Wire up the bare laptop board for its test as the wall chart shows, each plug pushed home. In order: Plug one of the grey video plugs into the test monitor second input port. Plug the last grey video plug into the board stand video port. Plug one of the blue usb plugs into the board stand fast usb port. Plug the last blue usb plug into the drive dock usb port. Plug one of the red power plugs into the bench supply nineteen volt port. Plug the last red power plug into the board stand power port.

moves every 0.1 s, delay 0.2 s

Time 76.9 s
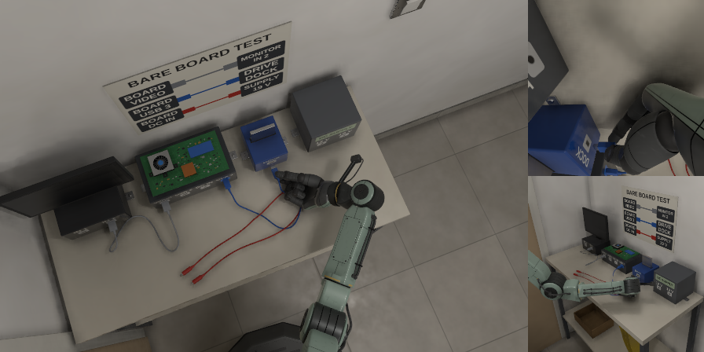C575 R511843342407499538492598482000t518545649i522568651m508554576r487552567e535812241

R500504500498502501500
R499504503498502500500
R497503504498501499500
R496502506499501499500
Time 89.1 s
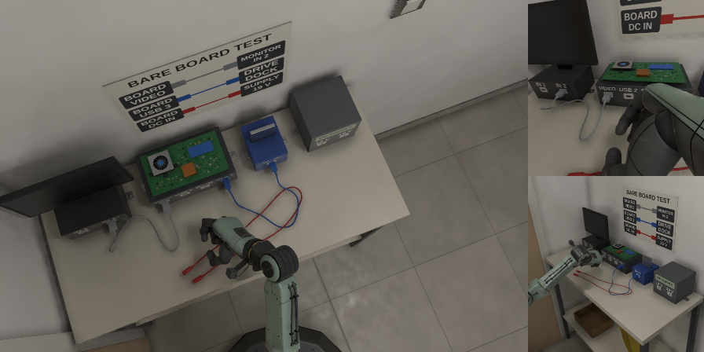C575 R459835290443578475464503593012t522534629i524577630m508553590r487549579e512830201

R483519488506488497500
R490512492504492498500
R496506496
R499502499500499500500
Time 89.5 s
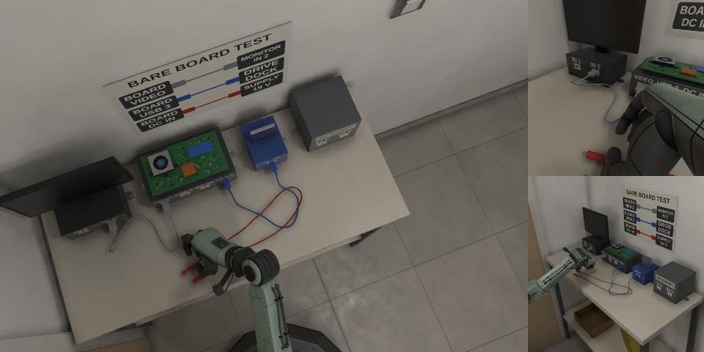C575 R450846283455585473443496582011t522535629i524578630m508553590r487549579e511831197

R500500500
hold
R500500500
R498503498500501500500
R495507496500502500500
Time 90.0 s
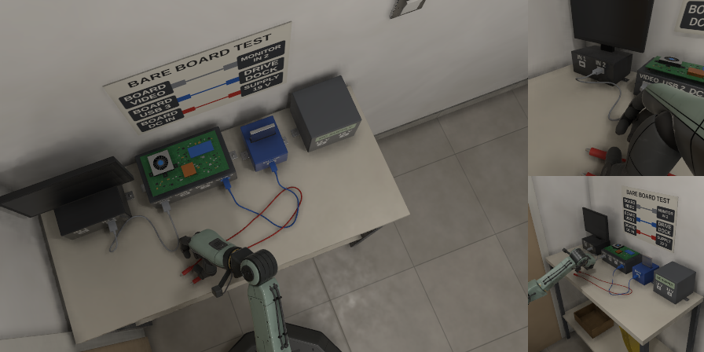C575 R450847282456585473442496581011t522535629i524578630m508553590r487549579e511831197

R493511494500503500500
R492513494500503500500
R492513497
R493510501
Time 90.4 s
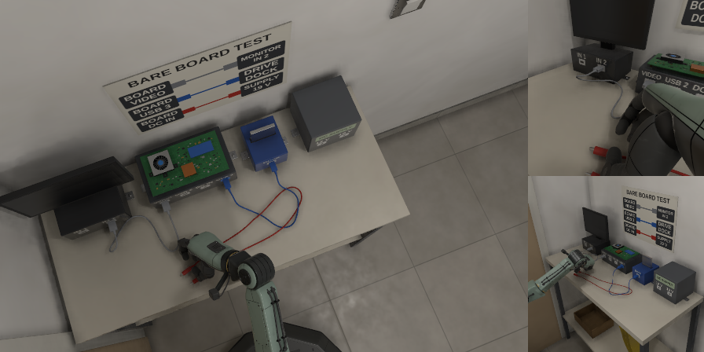C575 R448849281455585474444496583011t522535629i524578630m508553590r487549579e511831193

R495506505
R495504507
R494505507
R495506505
